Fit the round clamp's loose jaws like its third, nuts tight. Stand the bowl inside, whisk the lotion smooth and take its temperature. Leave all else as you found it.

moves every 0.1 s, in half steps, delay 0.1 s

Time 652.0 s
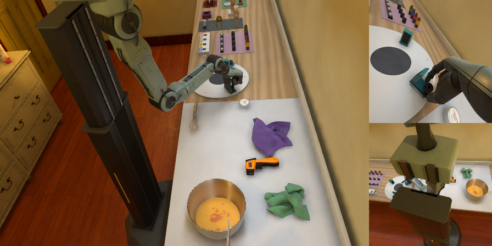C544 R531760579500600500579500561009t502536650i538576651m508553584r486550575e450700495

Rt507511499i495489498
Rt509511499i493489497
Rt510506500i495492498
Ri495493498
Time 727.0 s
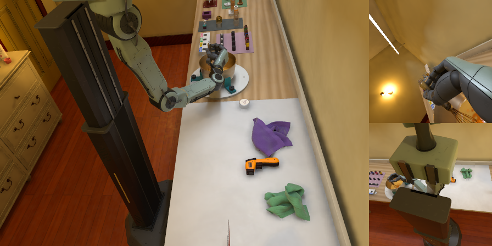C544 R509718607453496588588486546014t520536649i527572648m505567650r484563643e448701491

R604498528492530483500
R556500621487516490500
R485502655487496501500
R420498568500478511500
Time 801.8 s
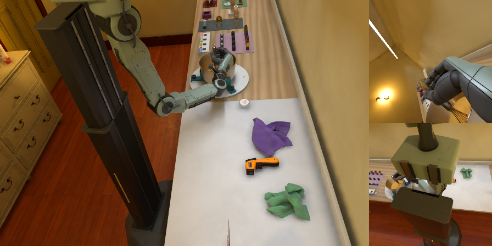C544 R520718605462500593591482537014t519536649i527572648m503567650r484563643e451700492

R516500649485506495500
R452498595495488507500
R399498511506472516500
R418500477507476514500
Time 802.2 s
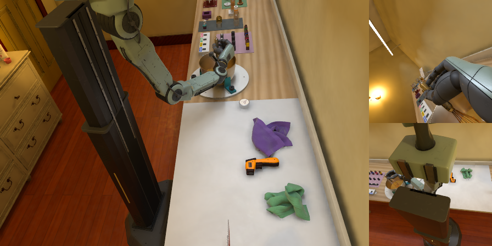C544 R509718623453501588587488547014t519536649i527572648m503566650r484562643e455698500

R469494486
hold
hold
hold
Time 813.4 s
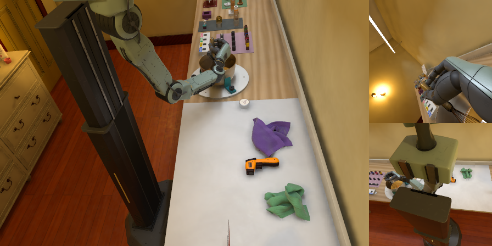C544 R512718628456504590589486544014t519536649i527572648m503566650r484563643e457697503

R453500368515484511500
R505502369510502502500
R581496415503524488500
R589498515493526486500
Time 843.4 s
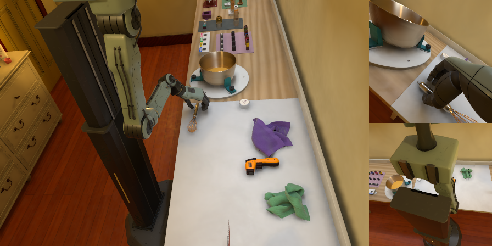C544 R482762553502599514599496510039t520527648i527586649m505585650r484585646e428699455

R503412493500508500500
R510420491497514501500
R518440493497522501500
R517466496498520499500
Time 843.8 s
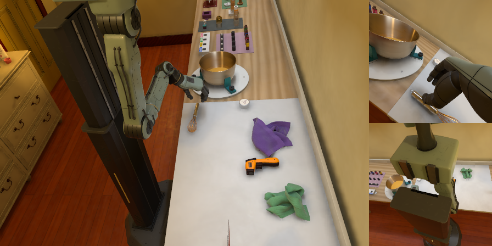C544 R484745551503599514600497499038t520528648i527585649m505585650r484585646e428700457

R509488500
R502498501500502500500
hold
hold
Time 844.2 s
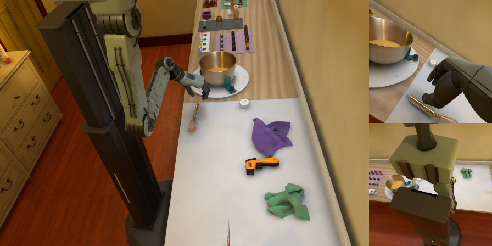C544 R485744551504599513600496495038t520528648i527585649m505585650r484585646e428700459

hold
Rt500500501i500500501
Rt500494502i499508502m500493496r500498499
Rt499481503i496519503m501476480r501481488
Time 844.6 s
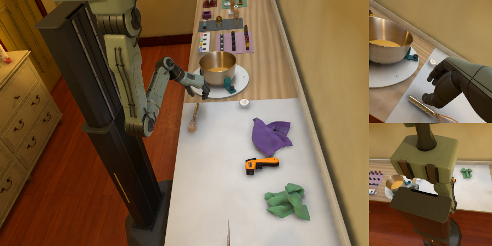C544 R485744551504599513600496495040t520526649i527587651m505583649r484584645e428700459

Rt500472501i494533500m502470459r501468468
Rt501471498i494530496m502478449r502469447
Rt501477496i496519495m501491467r501485452
Rm501500483r501496470
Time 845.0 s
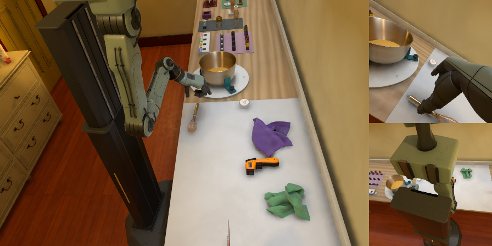C544 R485744551504599513600496495073t520493649i520619650m507552596r486548592e429700459

Ri499506498m500500494r501499491
Rr500500495
Rm500500498
R508500492500504500500t500508501i500497500
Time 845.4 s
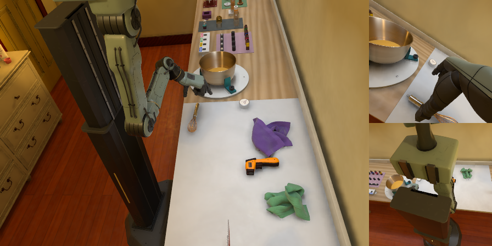C544 R485744551504599513600496495081t520487647i520623649m508552590r486548580e428700459

R524498471499516502500t500512502i500493501
R541496446497532501500t499513501i500491500
R560496423497546501500t499511500i499494499
R573496407495554502500t500511500i500496498
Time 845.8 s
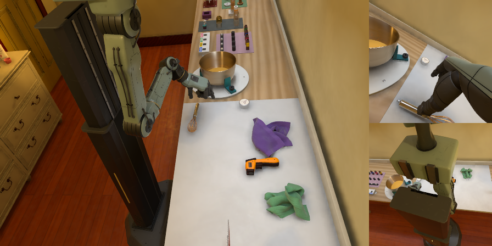C544 R494743541506599511596498473060t520502649i520610651m508553589r486549580e426700460

R578494401495556502500t500511500i500495499
R576494400495556502500t500505500i500493500
R574496399495556502500t500503500i500495500
R572494400496554500500t500503500i500495500
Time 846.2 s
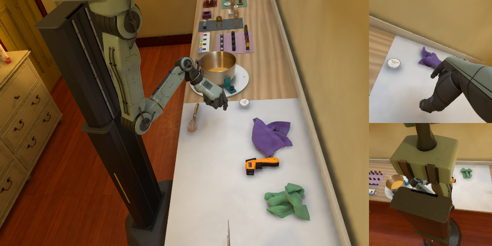C544 R511742519506600507577499436048t520511649i519603650m508553589r486549580e425701468

R568494399496550500500i500496500
R563494395495548502500t500504500i500495500
R560494393495546502500t499500500i500499500
R558494392497542503500t500504500i500496500
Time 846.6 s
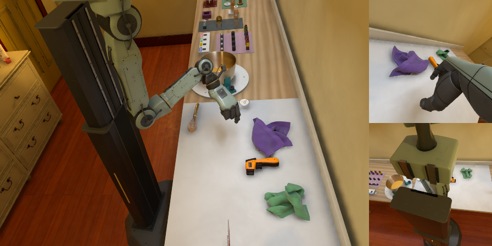C544 R525741496506600503549500413042t519514649i519599650m508553589r486549580e430702476

R555494389496540505500t500499500i500499500
R553494383496538505500i500500499
R550494380497538503500t500498500i500501500
R547494381497536503500i500501500
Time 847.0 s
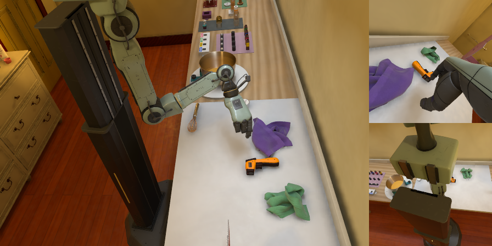C544 R536740471502600501522501403042t519514649i519598649m508553589r486549580e442702480

R545496387497534503500
R543502397498530504500
R530522432499520502500
R513540471497510501500
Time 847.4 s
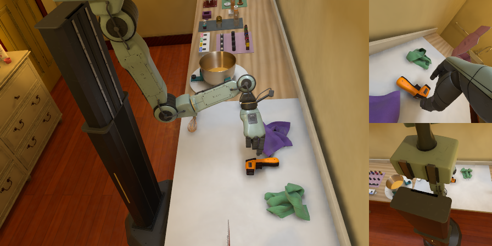C544 R545742450499600502501502400043t519514649i519599650m508553589r486549580e456700479

R501530492
hold
hold
hold
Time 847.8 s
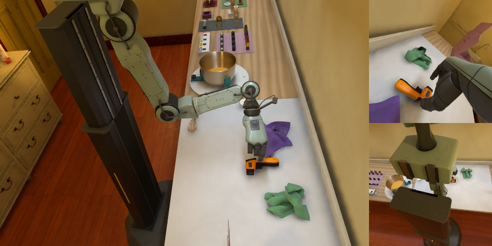C544 R545745449499600500500500400043t519514649i519599650m508553589r486549580e456700479

hold
hold
R500500500
hold
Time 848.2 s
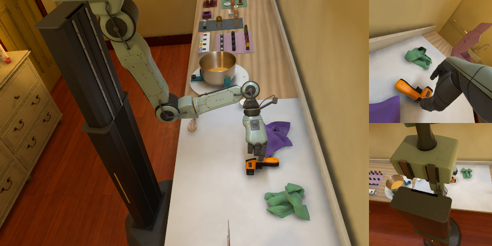C544 R545745449500600500500500400043t519514649i519599650m508553589r486549580e456700479

hold
hold
hold
R501498498
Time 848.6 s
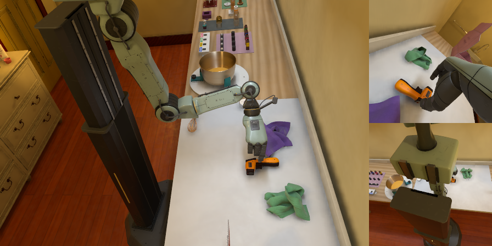C544 R545745449500600500500500400043t519514649i519599650m508553589r486549580e456700479

hold
hold
hold
R505528498
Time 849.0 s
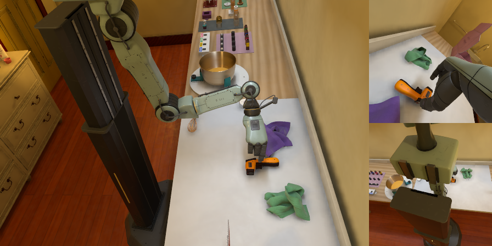C544 R545745449500600500500500400043t519514649i519599650m508553589r486549580e456700479

R511556496
R509570495
R509572495t500502500i500498500
R503564497t500505500i500495500
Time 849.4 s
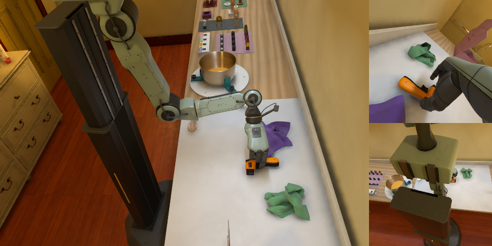C544 R547760448499600500500500400042t519514649i519598650m508553589r486549580e458700478

R500550500t500508500i500492500m500500499r500500499
R500528500t500501500i500499500m500500501r501500500
R500508500t500500499i500499500m500500501
Rt500499500i500501500r500500501
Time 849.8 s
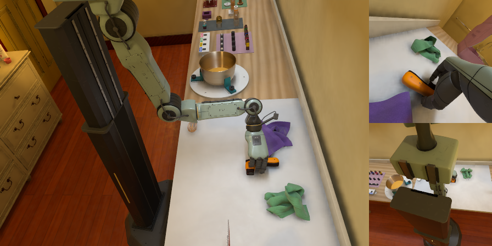C544 R548767448499600500500500400036t519518649i520594650m508553590r487549579e458700478

hold
Rt500501500i500498500
Rt500505500i500495500
Rt500505500
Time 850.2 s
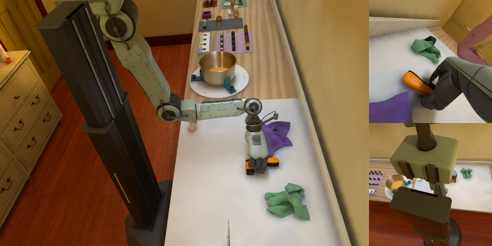C544 R547766448500600500500500400032t519520649i520591650m508553590r486549580e458700478

R500500500500502500500t500505500i500495500
Rt500499500i500495500
hold
Ri500495500
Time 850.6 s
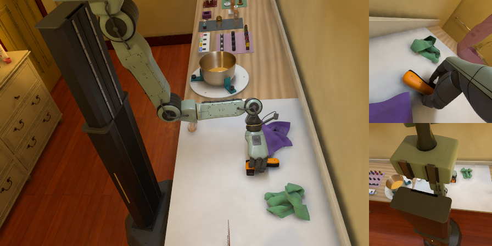C544 R547766448500600500499500400029t519521649i520586650m508553590r486549580e458700478

Rt500504500i500498500m500500499r500500499
Rt500508499i500495499m500500496r500500497
Rt501509499i501494499r500500496
Rt501509499i501492499m500500496
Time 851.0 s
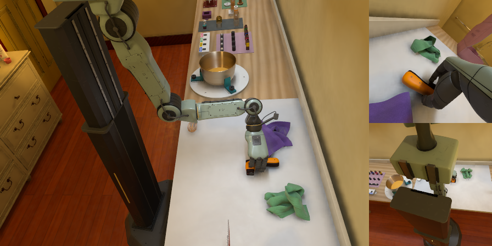C544 R547767448499600500499500400026t519523649i520585650m508553587r486549577e458700478

Rm500500496r500500497
Rt500508499m500500496r500500497
Rm500500496r500500497
Rm500500496r500501497
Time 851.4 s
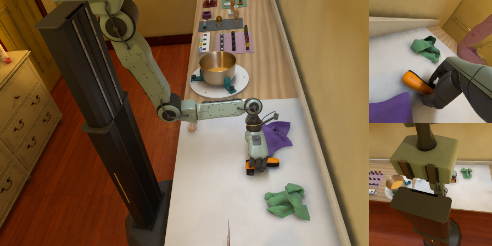C544 R547766448500600500499500400026t519523649i520584650m508553582r486549574e458700478

R500496500m500500496r500501497
R500472500
R501444503m500501497r500501497
R502422510501500498500
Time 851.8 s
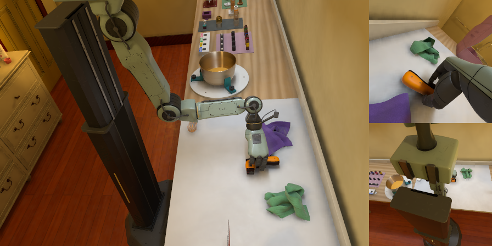C544 R548758448500600500499500400026t519523649i520584650m508553577r486550570e458700479

R503414519503500497500
R506416542509500493500t501508499i501492498r500501498
R510428568515500491500
R513448591518498488500
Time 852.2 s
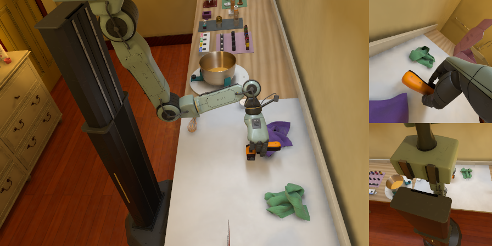C544 R549743457505600506499507400026t519523649i520584650m508554576r486551567e458700480

R516466609522498485500
R514478617526500485500
R513484619528500486500
R510484618527500488500
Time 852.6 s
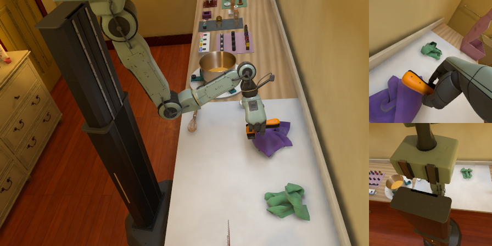C544 R553736486517595526502526403026t519523649i520584650m508554576r486551567e457700483

R507482619526498490500
R506482621527498492500
R505482620529500493500
R500480620528500495500
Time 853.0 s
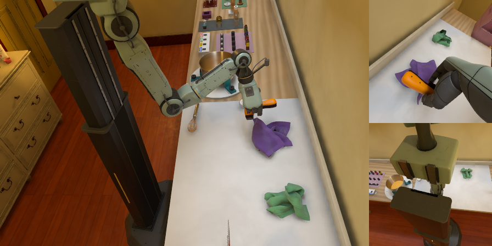C544 R554733509522588541504541409026t519524649i520584650m508554576r486551567e459699487

R498480619528498497500
R496478620527498499500
R493478621526498500500
R490478622525498502500
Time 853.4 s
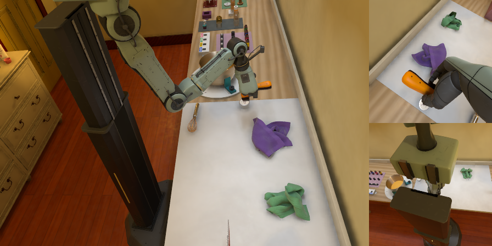C544 R552727536523579557505557418026t519524649i520584650m508554576r486551567e462697493

R488476622523496503500
R487474621523496503500
R482472621522496505500
R478472621521496507500
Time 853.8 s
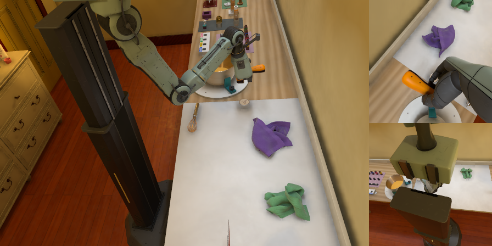C544 R549722563519570569505570428026t519524649i520584650m508554576r486551567e467694501

R478474621519496506500
R476476620519496506500
R471480621518496508500
R468484619516494507500
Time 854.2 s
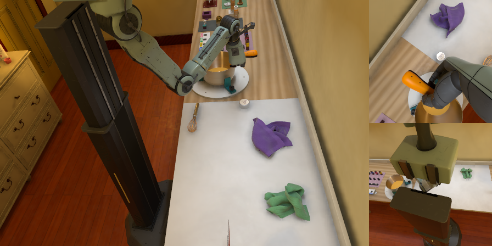C544 R542716593513560579503579439026t519524649i520584650m508554576r486551567e470690511

R465488620516494507500
R463494619514494508500
R460498616514494508500
R459498613514494508500
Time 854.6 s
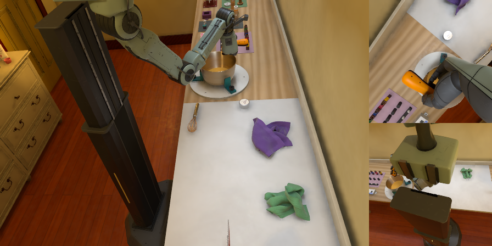C544 R535714616507553584502585447026t519524649i520584650m508554576r486551567e472684523

R462500608512496507500
R469500587510496507500
R478502560507496505500
R489502530
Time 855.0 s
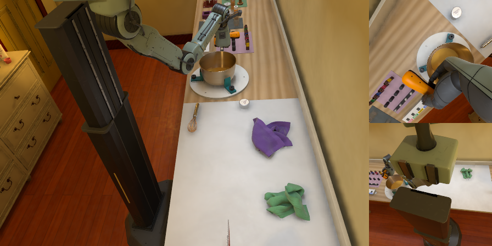C544 R528714635502548588499588452026t519524649i520584650m508554576r486551567e473678532

R496500509502500501500
Ri501493499m500500499
hold
Rt501510498i501490498m500500501r500500501
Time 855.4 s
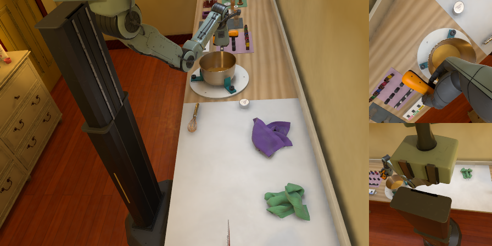C544 R527714636502547588499588453026t520524649i520585650m508554576r486551567e473678532

Rt502520496i503480495m500500502r500500502
Rt503530492i505469490
Rt502529492r500500501
Rt502530492i505469490m500500499r500500499
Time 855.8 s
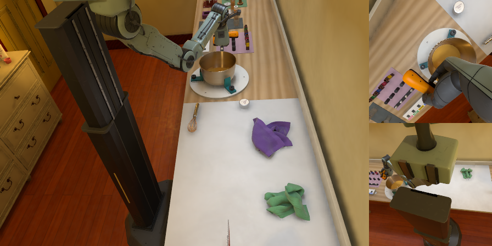C544 R527714637502547588499588453021t520528648i520582650m508554577r486551569e473678532

hold
hold
Rm500500499
hold
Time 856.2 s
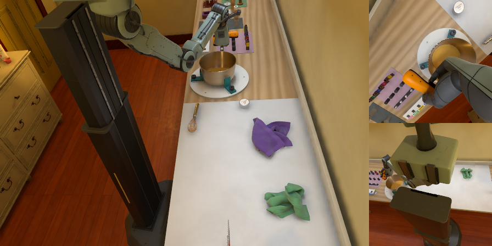C544 R527714637502547588499588453020t519528648i520582650m508554576r486551568e473678532

hold
hold
hold
hold
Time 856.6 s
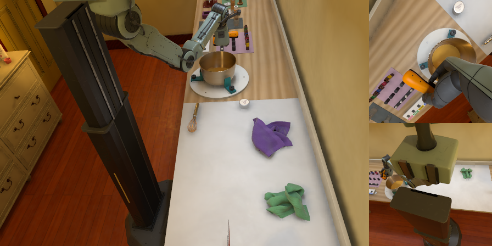C544 R527714636502547588499588453020t519528648i520582650m508554576r486551568e473678532

hold
hold
hold
hold
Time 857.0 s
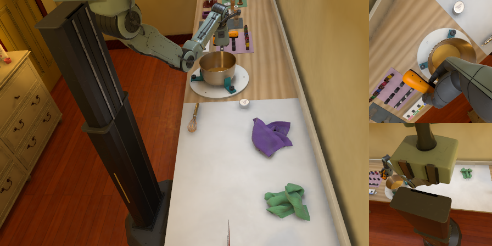C544 R527714637502547588499588453020t519528648i520582650m508554576r486551568e473678532

hold
hold
hold
Rt502523494i504476493r500501499
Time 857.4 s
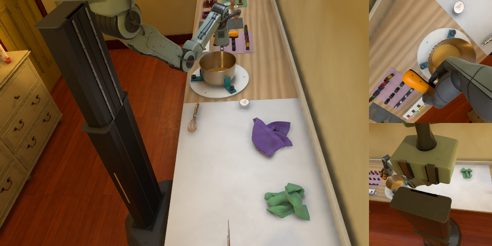C544 R527714637502547588499588453020t519528648i520582650m508554576r486551568e473678532

Rt502518496i503481495
Rt501514497i502485496
Rt501511498i501487497
Rt501510498i501489497
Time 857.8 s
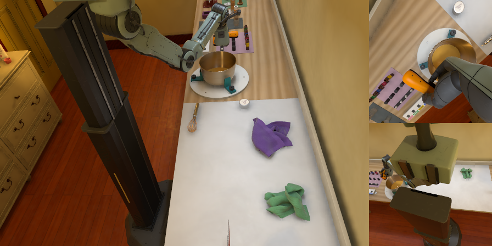C544 R527714637502547588499588453021t519528648i520583650m508554576r486552567e473678532

Rt501508499i501490498
Ri501490498
Rt500508499i501491499
Rt500508498i501491498
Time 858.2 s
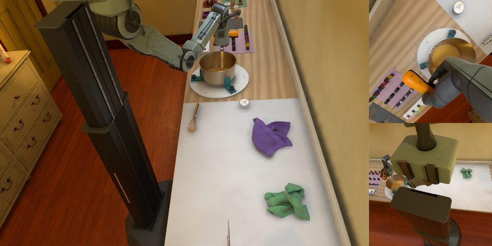C544 R527714637502547588499588453024t519526649i520584650m508554576r486552567e473678532

hold
Rt501507499
Ri501491498
hold
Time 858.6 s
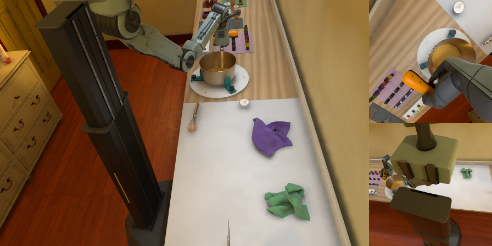C544 R527714637502547588499588453025t519525649i520584650m508554576r486552567e473678532

hold
R508498477498502499500i501492499r500499501
R517496451495502496500
R528496421493504495500m500500501
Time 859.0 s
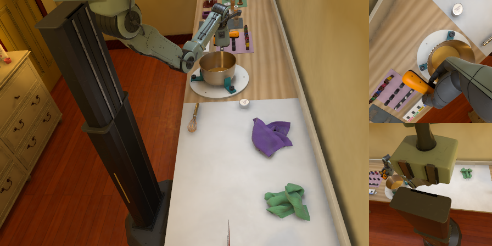C544 R529714632503549587500587451025t519525649i520585650m508554576r486551568e472680530

R536498398492506494500
R539500386490506493500
R538502383488504493500
R536504383486504492500
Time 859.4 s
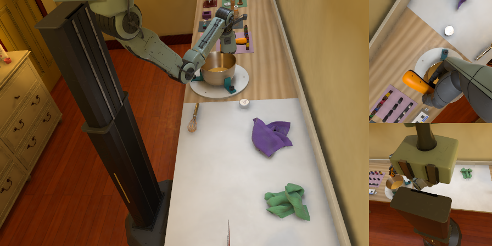C544 R538714607509555583502584445025t520525649i519585650m508554577r486551568e471687518

R536508383486506492500
R532514381485506494500
R530518380484506493500
R526522380482504492500
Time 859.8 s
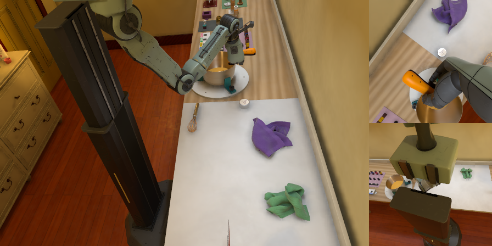C544 R545717581516563576504577436025t520525649i519585650m508554577r486551568e469692507

R523526381481504494500
R521528381480504496500
R518528379480504496500
R516526378480504496500
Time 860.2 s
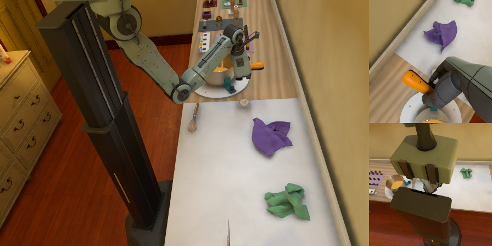C544 R551724551521573565506566425025t520525649i519585650m508554577r486551568e465696498

R513526379477502497500
R511524380475502498500
R508522381475502498500
R506522381476502500500
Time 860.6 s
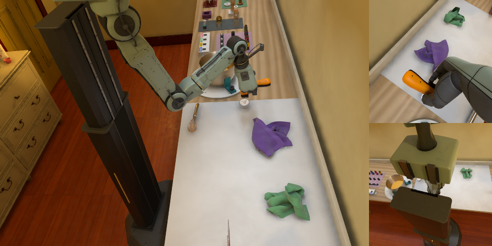C544 R553729528522581554506554416025t520525649i519585650m508554577r486551568e461698491

R504520380475502502500
R500520380474502504500t500507499
R499520382472502505500
R497518381471502507500
